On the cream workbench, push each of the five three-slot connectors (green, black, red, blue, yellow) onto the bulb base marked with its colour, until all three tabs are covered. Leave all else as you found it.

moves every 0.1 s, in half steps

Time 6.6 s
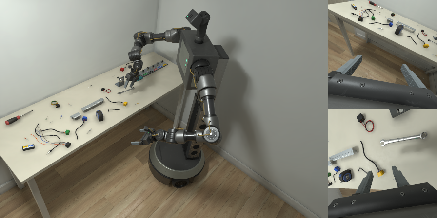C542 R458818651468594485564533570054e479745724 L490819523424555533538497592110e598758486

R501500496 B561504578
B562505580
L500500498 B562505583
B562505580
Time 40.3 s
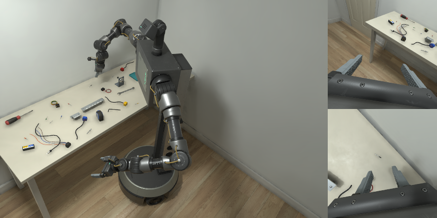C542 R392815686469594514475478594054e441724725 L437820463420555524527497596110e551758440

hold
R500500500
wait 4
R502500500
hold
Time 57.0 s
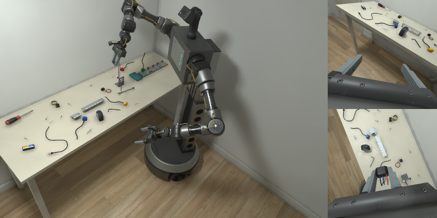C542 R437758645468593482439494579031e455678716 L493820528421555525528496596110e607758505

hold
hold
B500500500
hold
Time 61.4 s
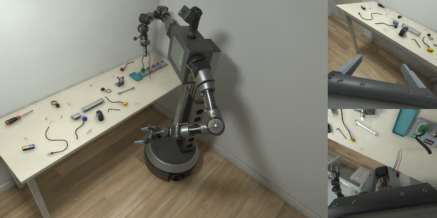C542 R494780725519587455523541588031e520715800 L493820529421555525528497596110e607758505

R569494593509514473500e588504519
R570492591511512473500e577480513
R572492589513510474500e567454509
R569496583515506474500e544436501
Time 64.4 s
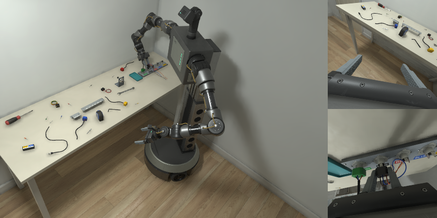C542 R500836765549576457567499574031e501730791 L493820529421555525528497596110e607758505

R500506500
R500508500
R500508500
hold
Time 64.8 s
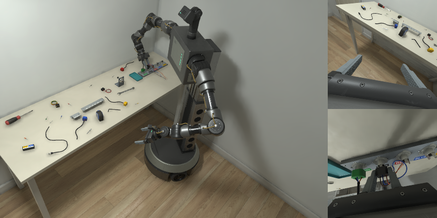C542 R500837765549576457567499574031e501731791 L493820529421555525528497596110e607758505

hold
hold
R498512500
R498518500
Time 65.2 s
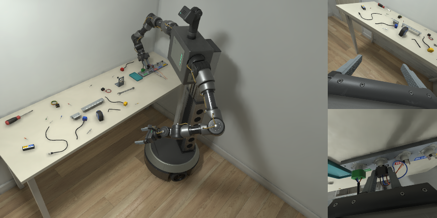C542 R500837765549576457567499574031e501731790 L493820529421555525528497596110e607758505

R498522500
R498520500
R498512500
R500504500502500502510
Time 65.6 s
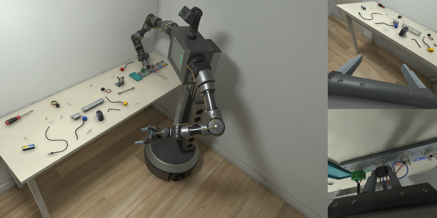C542 R500838765549575457567498574031e500732790 L494820528421555525528496596110e607758505

R500502500500500502506
hold
hold
hold
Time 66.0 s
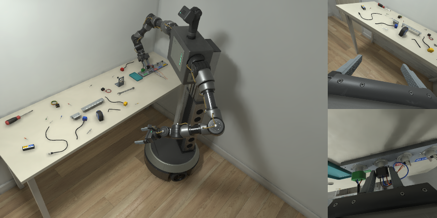C542 R500838765549576457567499574037e501732790 L493820529421555525528497596110e607758505

R500498500
R500496500
R500484498500500502500
R503472496
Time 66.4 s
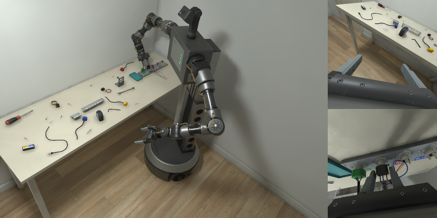C542 R500836764548576457567500574037e501730791 L493820529421555525528497596110e607758505

R505468497500500502500
R505474495500500502500
R502484498
hold
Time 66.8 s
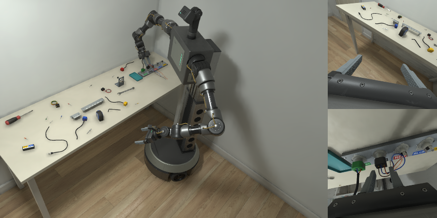C542 R501831764547577457567500574037e504726793 L493820529421555525528497596110e607758505

R498500500500500500500
hold
R500500500500500500486
hold
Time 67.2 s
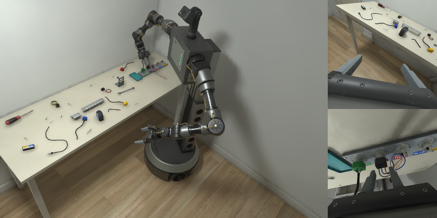C542 R501831764547577457567500574037e504726793 L493820529421555525528497596110e607758505

hold
hold
hold
hold
R500502500
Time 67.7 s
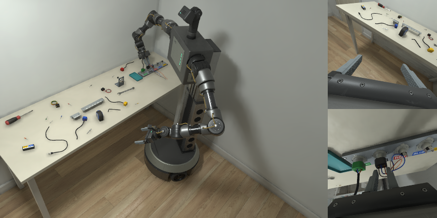C542 R501831764547577457567500574023e504726793 L493820529421555525528497596110e607758505

R500510500
R500516500
R500518498
R500520500
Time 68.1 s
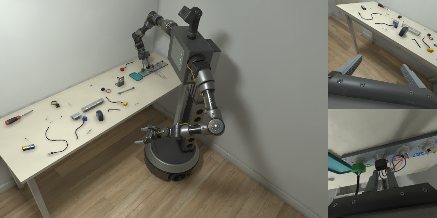C542 R501833764548576456568500574023e503727792 L493820528421555525528497596110e607758505

R500528500
R500534500
R500538502
R500538500
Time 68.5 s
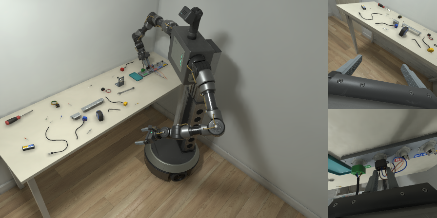C542 R501834764548576456568500573023e502729792 L494820528420555525528496596110e607758505

R500536500
hold
hold
R500530500
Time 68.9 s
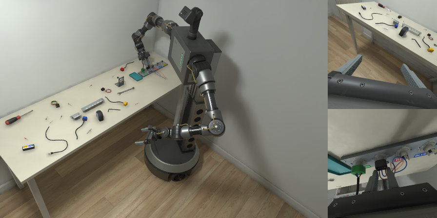C542 R501834764548576456568500573023e502729791 L494820528420555525528496596110e607759505

R500520500
R500510500
R500502500
R500500500
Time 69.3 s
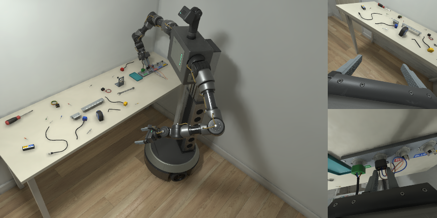C542 R501834764548576456567500574023e503728792 L493820529421555525528497596110e607759505

hold
hold
R500498500
R500498500500500500515
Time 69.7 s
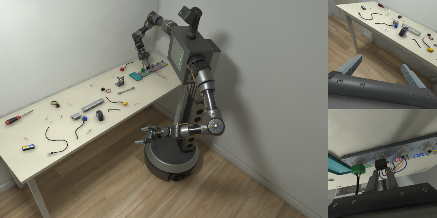C542 R501834764547577457567500574023e503728792 L493820529421555525528497596110e607758504

hold
hold
hold
R500502500
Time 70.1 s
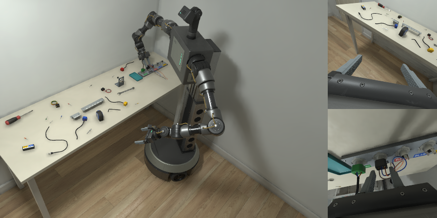C542 R501834764548577457567500574038e503728792 L493820529421555525528497596110e607758505

R498512502
R498522502502498502500
R498524502
R500518502
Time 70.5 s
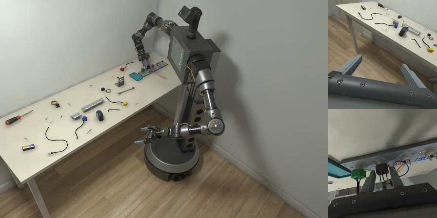C542 R500838764547577458567500575038e502730791 L493820529421555525528497596110e607758505

R500510502
hold
R500502500
R500502500500500500462
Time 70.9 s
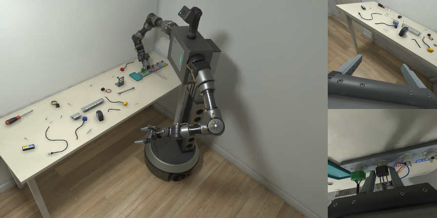C542 R500839764547577458567500575038e502731791 L493820529421555525528497596110e607758505

hold
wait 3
R500498500
R500496500
R500494500
